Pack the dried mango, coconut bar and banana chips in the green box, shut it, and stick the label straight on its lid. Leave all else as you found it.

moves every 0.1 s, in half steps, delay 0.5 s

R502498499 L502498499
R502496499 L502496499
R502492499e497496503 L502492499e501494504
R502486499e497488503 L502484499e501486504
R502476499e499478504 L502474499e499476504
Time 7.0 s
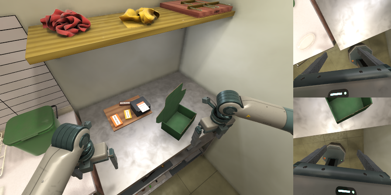C545 R572655326500600500597500526128e650605296 L452650291500600500597500526128e440607210

R502468499e499470504 L503468497e499470504
R502460499e498462501 L502460499e499462504
R502454499e498456501 L502454499e501456504
R500446498e498452501 L502444499e503450505
R503440497e496450501 L502438499e505446505
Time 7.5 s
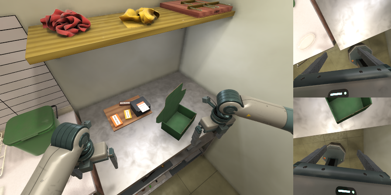C545 R572654326500600500597500526128e650604296 L452649291500600500596500526128e440606210

R503438497e496450501 L502436499e505446505
R502440499e496450501 L502440499e503448505
R502446499e497450503 L503446497e501450504
R500448498e497450503 L501448496e499450504
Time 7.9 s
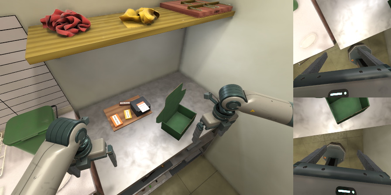C545 R572648326500600500597500526128e650598296 L452643291500600500596500526128e440600210

R502450499e499450504 L500448498e499450504
R502448499e499450504 L502446499e501448504
R502448499e499450504 L502446499e501448504
R503446497e497450503 L502446499e501448504
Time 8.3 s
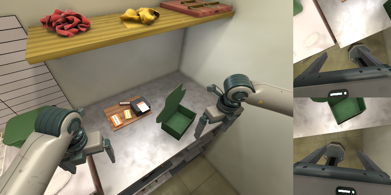C545 R572637326500600500597500526128e649589296 L452632291500600500596500526128e440590211

R503448497e497450503 L502448499e501448504
R503446497e498450501 L502446499e501448504
R502448499e497450503 L503446497e501448504
R502444499e497450503 L503444497e501448504
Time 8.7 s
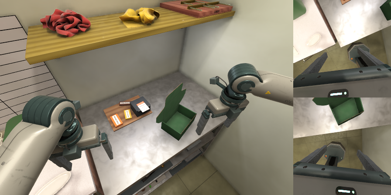C545 R572628326500600500597500526128e649579296 L452623291500600500596500526128e440581211

R502446499e497450503 L503446497e501448504
R502448499e497450503 L502448499e501450506
R502450499e497450503 L502448499e501450506
R502446499e497450503 L502446499e501450506
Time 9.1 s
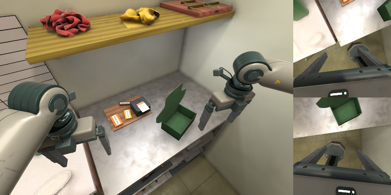C545 R572619326500600500597500526128e649570296 L452614291500600500596500526128e440572211

R502446499e497450503 L502446499e501448504
R503448497e497450503 L502448499e501448504
R503446497e497450503 L503446497e501448504
R503448497e497450503 L503446497e501450506
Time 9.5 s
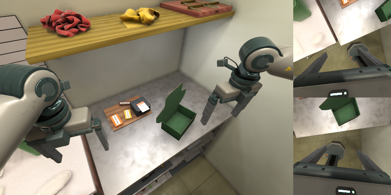C545 R572610326500600500597500526128e649561296 L452605291500600500596500526128e440563210

R502448499e497450503 L503446497e501450506
R502448499e497450503 L502446499e501450506
R502446499e497450503 L502444499e501448506
R502446499e497450503 L502446499e501448506
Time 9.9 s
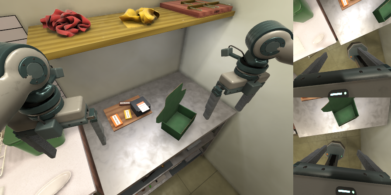C545 R572601326500600500597500526128e649552296 L452596291500600500596500526128e440554210

R503448497e497450503 L502448499e501448504
R503448497e497450503 L503448497e501448504
R503448497e497450503 L503448497e501448504
R502446499e497450503 L503446497e501448506
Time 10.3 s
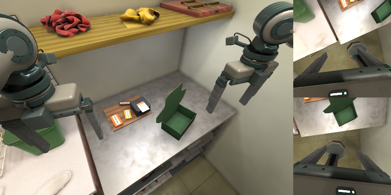C545 R572592326500600500597500526128e649543296 L452587291500600500596500526128e440545210

R502444499e497450503 L502444499e501448506
R502446499e497450503 L502444499e501448506
R502446499e497450503 L502444499e501448506
R503446497e497450503 L505446497e501448506
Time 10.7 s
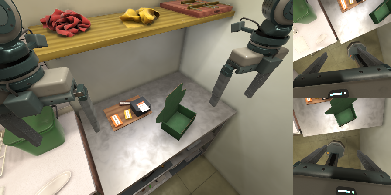C545 R572583326500600500597500526128e649534296 L452578291500600500596500526128e440535210

R503446497e497450503 L505446497e501448506
R503448497e497450503 L503448497e501448506
R502450499e499450504 L502450499e501450506
R502456499e499452504 L502456499e497452503
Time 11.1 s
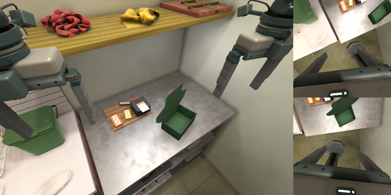C545 R572573326500600500597500526128e649525296 L452568291500600500596500526128e440526210

R502464499e501458504 L502462499e497458505
R503472497e501468504 L503470497e497468503
R502480499e499480504 L503480497e499480504
L503488497
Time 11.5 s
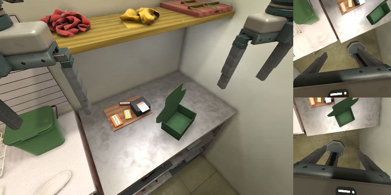C545 R572564326500600500597500526128e649516296 L452559291500600500597500526128e440517210

R504494499
hold
hold
hold
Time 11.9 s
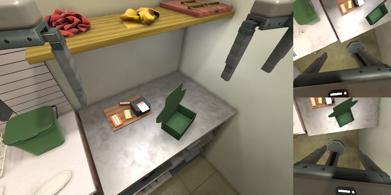C545 R572558326500600500597500526128e650508296 L452553291500600500596500526128e439509210

R506522510500500502460 L496524491504500501460
R509552523497500503460 L486556482506498501460
R514590543495500505460e518546544 L472596470509496504460
R516614553493500504460e520558552 L466622463511496505472
R518628560493500504465e521566557 L461636457513496505500
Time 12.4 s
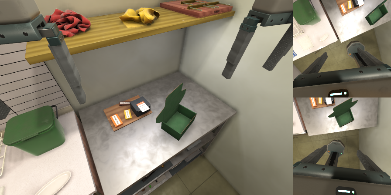C545 R572557326500600500597500526128e650506296 L452552291500600500596500526128e439508210

R518632560493500504500e521574559 L460642455514496503500
R518632562494500507500e517576556 L462640455516496504500
R520634563494500507500e516580553 L462642455516496504500
R520634563494500507500e512580552 L462640455513496505500
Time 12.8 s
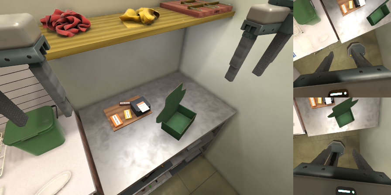C545 R573564330498600498597502526080e652510300 L449560289499600503596500527067e435512205

R522632563492500506500e506582551 L461640457513496505500
R520628563493500504500e501580548 L463636458513496505500
R520626561495502505500e498580543 L463632458513496505500
R517616556495502505500e497576538 L466622463511496505500
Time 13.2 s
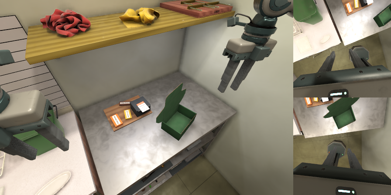C545 R575588341496600493596506526045e656522310 L442585282496599511595501530060e422528193

R516610551497500505500e494572533 L471616466511496505500e486722474
R517606549495500505500e490574533 L474614471509496504500e504714474
R518616554495500505500e486582534 L475628477511496505500e525696465
R518624560494500507500e479590534 L479638493511496505500e536654464
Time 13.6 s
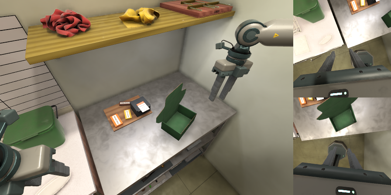C545 R578611353492599488596510526045e658536318 L435610274493598520595500532060e411554181

R518630562494500507500e473594535 L494640523511496507500e524594479
R519620558495500505500 L509626548511496507500e507532506
R514588543497500503500 L521590559e489490534
R510556527 L523558557505498503500e484478550
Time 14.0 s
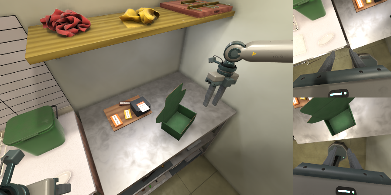C545 R581632362490598485596514525045e657549325 L429632269490596527594500534060e407594175

R505532514500500502500 L524536551e488500557
R506526510 L523528549504498501500e500538560
R504518507 L530528561
L538528579
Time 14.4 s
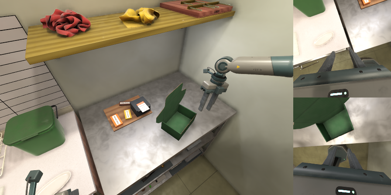C545 R584654373486597480595518524045e653565330 L427656272487593533593500536060e412615171

L549528594502500500500
L557528611
L564530623504500501500
R505498497 L570530633
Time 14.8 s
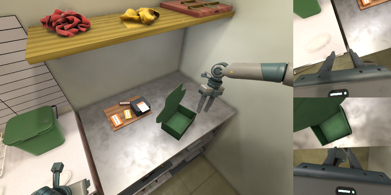C545 R585662377485597479595520524045e651572332 L431666282485593535593501537060e410615180

L572532635
L569532637
L566532632504500501500
L557528613
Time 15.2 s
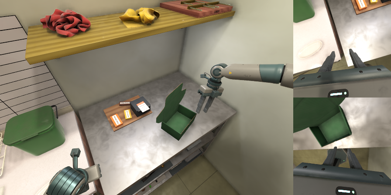C545 R585664378485597479595520524045e650573332 L438671297485592536593500538060e415633198

L544522587
L526512552
hold
hold
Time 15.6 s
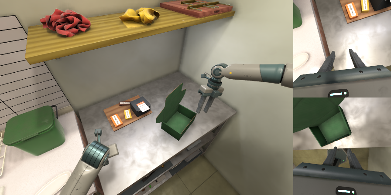C545 R585664378485597479595520524045e651572332 L450677321485592536593500538060e427646224

L499500496
hold
hold
hold
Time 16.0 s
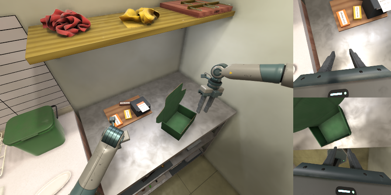C545 R585664378485597479595520524045e651572332 L458682339485592537593500538060e437650240

hold
R501496496 L501496496
hold
hold
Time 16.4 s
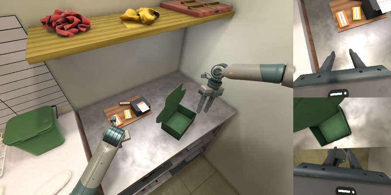C545 R585664378485597479595520524045e651572332 L458682339485591538593500538060e437650240

hold
hold
B504500499
B512501496
B522501493
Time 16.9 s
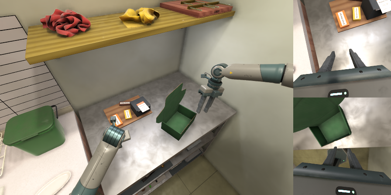C545 R585664378485597479595520524045e651572332 L459682339485591538593500538060e437650240

B531501490
R499504504 B538501489
B544502487
B548502485
B549501484
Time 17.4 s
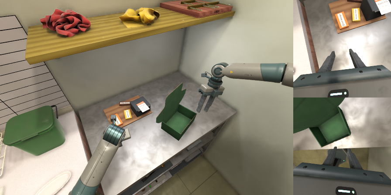C545 R586663380485597480595520523045e651572334 L459681342485591538593500537060e437650243

B548501485
B546501486
B542502487
B536502488
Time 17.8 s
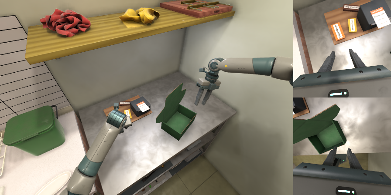C545 R587664396484597480596520520045e650573346 L459682363486591538594500534060e434650262

B528501491
B520500494
B510500497
hold
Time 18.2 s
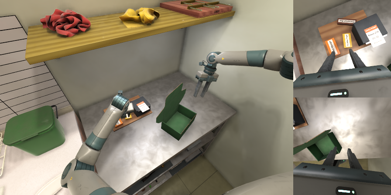C545 R590664415483597480597520516045e652572361 L461682387488591539596500530060e431650287

hold
hold
hold
hold
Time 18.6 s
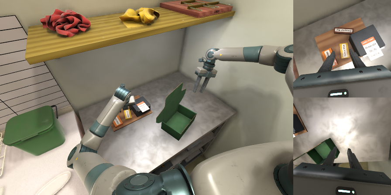C545 R592664425483597480597520513045e653572371 L462682400489591539596500527060e430650303

hold
hold
hold
hold
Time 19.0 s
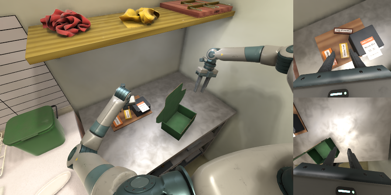C545 R593663424483597481597520513045e653572372 L462682399489591539596500527060e430650304

hold
hold
L504518501
L508536502
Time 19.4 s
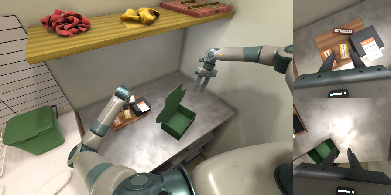C545 R592664425483597481597520513045e653572372 L462682400489591539596500527060e430650304

L510554502
L510558502
L508560502
L508556502
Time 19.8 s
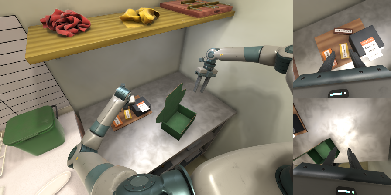C545 R592664425483597481597520513045e653572372 L462682400489591539596500527060e430650304

L506550501
L502544499
L500528498
hold
